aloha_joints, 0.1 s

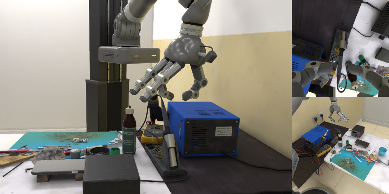R joints 24 63 -9 49 -24 90 51, 678 -349 213, -15 -3 -99, -28 -96 8, 32, tips 0 -28 158, 30 124 157, 0 26 160, -30 124 157. Torso joints 825. Camera 1140 -947 360, -69 70 -19, 71 70 3
[0.411, 1.096, -0.156, 0.853, -0.422, 1.566, 0.897, 0.21, 0.000, -0.028, 0.158, 0.030, 0.124, 0.157, 0.000, 0.026, 0.160, -0.030, 0.124, 0.157, 0.825]

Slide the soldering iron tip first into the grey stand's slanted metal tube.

done
